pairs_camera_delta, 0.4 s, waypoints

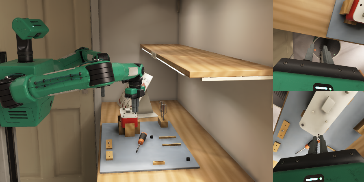R -6 98 1580, 0 98 22, 63 -17 76, 8. L -202 18 1820, 0 98 21, 11 21 -97, 26. Base. Camera 577, -1 -98 -21

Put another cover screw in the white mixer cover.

R: position x=+0 y=+2 z=+1 rotation rx=+0.1 ry=+0.0 rz=-0.2 grip=-8 | L: position x=+0 y=+0 z=+0 | base forward=+0 left=+0 turn_left=+0.0
